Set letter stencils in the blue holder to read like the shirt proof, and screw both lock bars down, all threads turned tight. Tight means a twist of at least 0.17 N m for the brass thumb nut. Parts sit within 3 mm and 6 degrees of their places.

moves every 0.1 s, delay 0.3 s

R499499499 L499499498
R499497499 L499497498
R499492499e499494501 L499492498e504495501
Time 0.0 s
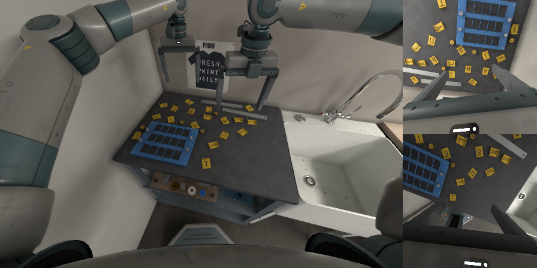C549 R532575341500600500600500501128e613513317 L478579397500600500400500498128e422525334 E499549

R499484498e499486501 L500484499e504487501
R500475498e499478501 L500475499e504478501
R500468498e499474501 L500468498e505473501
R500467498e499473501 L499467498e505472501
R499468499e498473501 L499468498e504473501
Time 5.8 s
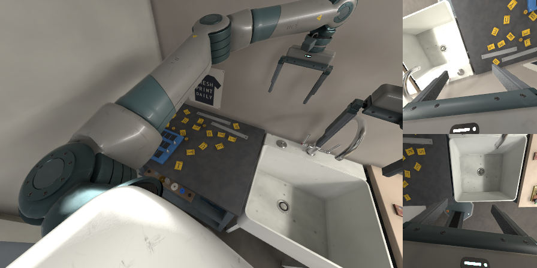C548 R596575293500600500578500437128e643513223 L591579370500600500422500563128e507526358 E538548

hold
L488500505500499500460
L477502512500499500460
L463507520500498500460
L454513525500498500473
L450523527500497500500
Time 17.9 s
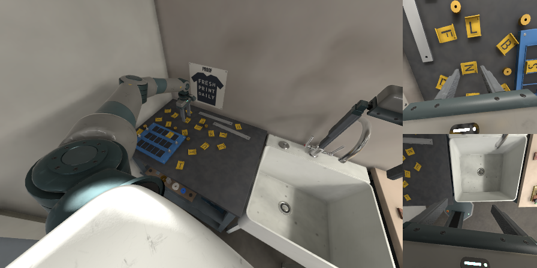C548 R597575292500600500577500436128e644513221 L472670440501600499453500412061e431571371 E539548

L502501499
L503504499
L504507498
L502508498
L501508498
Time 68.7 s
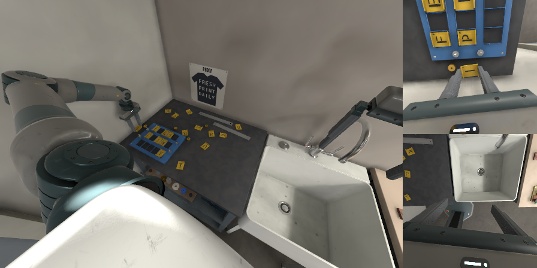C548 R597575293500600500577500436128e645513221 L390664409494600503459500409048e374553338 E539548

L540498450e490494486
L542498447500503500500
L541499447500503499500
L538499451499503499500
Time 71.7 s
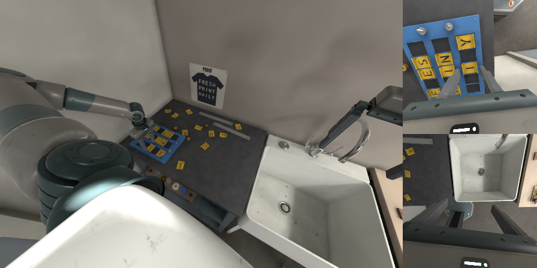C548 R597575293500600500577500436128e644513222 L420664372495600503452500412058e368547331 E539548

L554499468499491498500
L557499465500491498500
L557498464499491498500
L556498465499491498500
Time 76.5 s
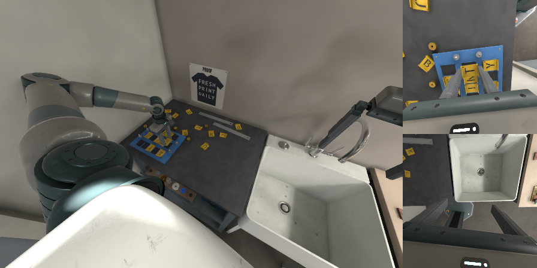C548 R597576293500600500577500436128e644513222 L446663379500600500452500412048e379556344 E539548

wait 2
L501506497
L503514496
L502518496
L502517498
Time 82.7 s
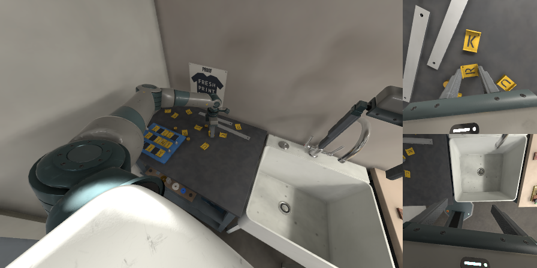C548 R597576292500600500577500436128e644513221 L518675405501600500506500400048e443580371 E539548

L499485499
L499471499
L495462498500501500500
L488465496500503500500
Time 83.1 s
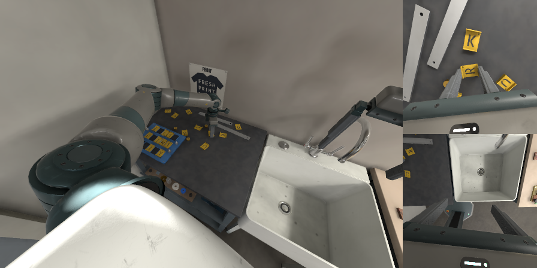C548 R597576292500600500577500436128e644513221 L517675405501600500506500400048e443580371 E539548

L473473495500505500500
L459481494500507500500
L445489493500508500500
L438494492500509500500
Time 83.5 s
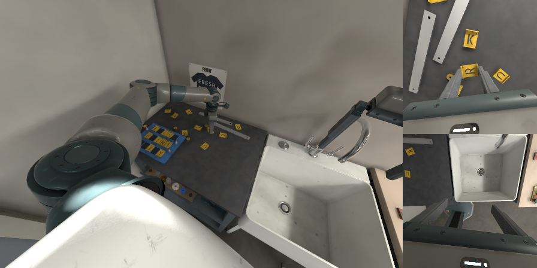C548 R597576292500600500577500436128e644513221 L515665405501600500505500400048e439576372 E539548

L433498491500510500500
L432499491499510501500
L432499491499510501500
L433499491499510501500
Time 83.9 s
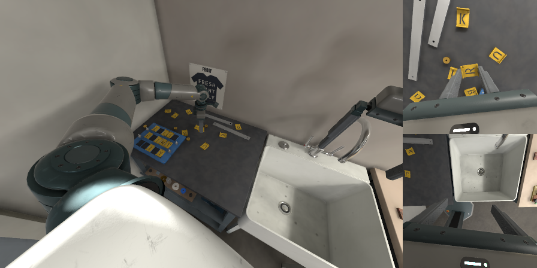C548 R597575292500600500577500436128e644513221 L497661403501600501495501400048e424571369 E539548

L433499490500511500500
L433499491500511500500
L432499490500511500500
L432499491500510500500
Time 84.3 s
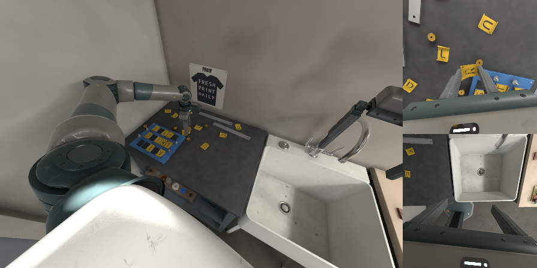C548 R597575293500600500577500436128e644513221 L475661401500600500483500401048e406567362 E539548

L432499491500510500500
L433499491500510501500
L434498491500510501500
L436499491500510501500
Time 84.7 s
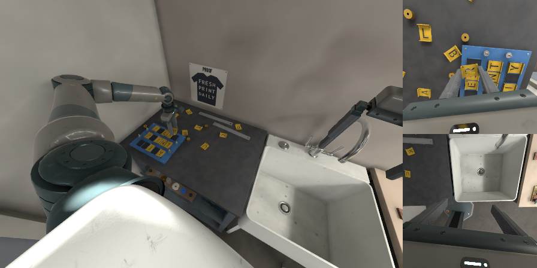C548 R597575293500600500577500436128e644513222 L452662398501600500471500404048e390562353 E539548

L441503492500510500500
L450509493500509500500
L465516495500508500500
L480520496500506500500
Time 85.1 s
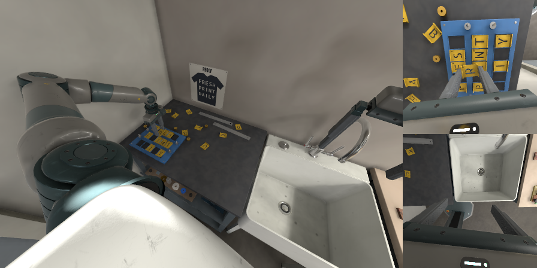C548 R597576293500600500577500436128e644513222 L430662396500600500460500408048e378555343 E539548

L491515498501504500500
L496508498
hold
L500499498
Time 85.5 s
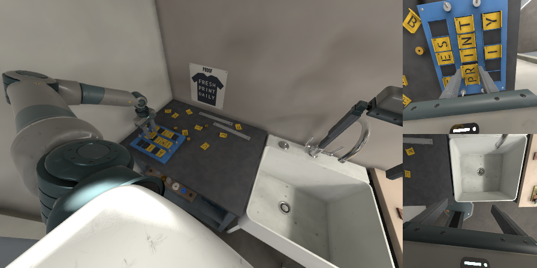C548 R597575293500600500577500436128e645513222 L419667395501600499452500412048e374553339 E539548

hold
hold
hold
hold
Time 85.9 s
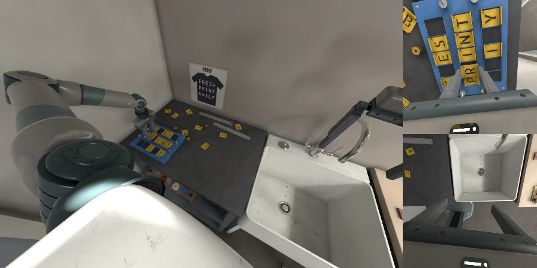C548 R597576293500600500577500436128e644513222 L418669395501600500451501413048e374553339 E539548

L502498499
hold
hold
hold
hold
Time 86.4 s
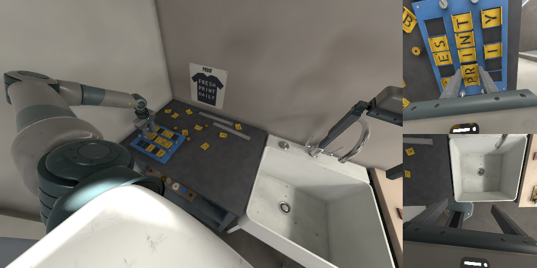C548 R597576293500600500577500436128e644513222 L418669395501600500451501413048e374553339 E539548

L501501498
L502504497
L502505497
L502505498
L501505498
L500506498500500500510
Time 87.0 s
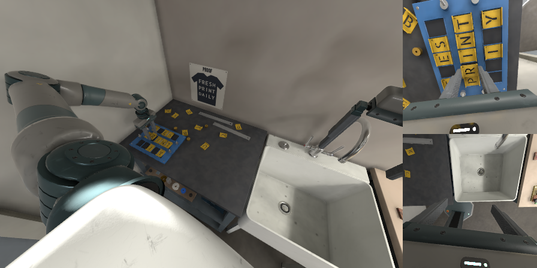C548 R597576293500600500577500436128e644513222 L419669395501600500451501413048e374553339 E539548

hold
hold
hold
L500499499
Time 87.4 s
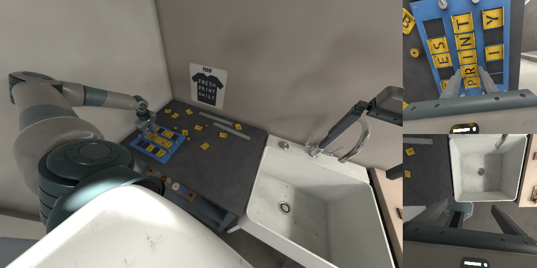C548 R597576293500600500577500436128e644513222 L419671394501600500451501413048e375554340 E539548

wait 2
L500484499
L502472499500501500500
L511471503500505500500
L523483506500510500503
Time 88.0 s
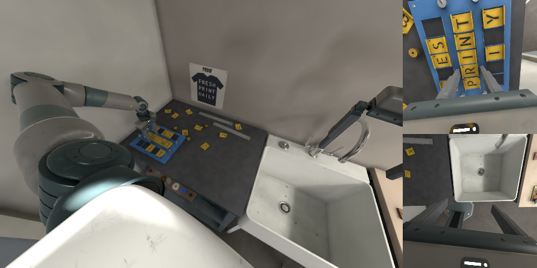C548 R597576293500600500577500436128e644513222 L419672394501600500451500413058e375554340 E539548

L536493511500517500500
L546498516500524500500
L554499519500529500500
L559499520500532500500e537519534
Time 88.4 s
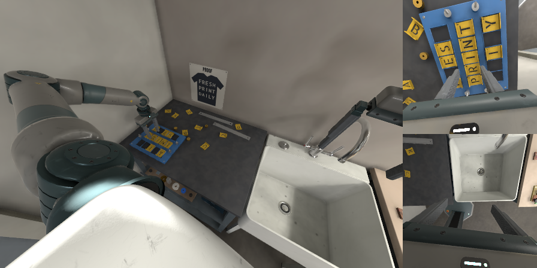C548 R597575293500600500577500436128e645513222 L424665396501600500445501416061e375553340 E539548

L562498520501534500500
L563497521501534500500
L564497521501535500500
L564498521501534500500
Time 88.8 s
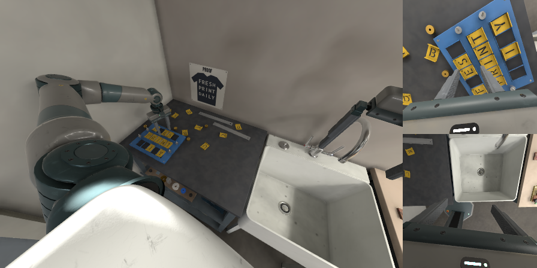C548 R597576293500600500577500436128e644513221 L441665402501600499421500439061e383559348 E539548

L564498521501534500500
L563498521501534500500
L562498521501534500500
L560499520501534500500
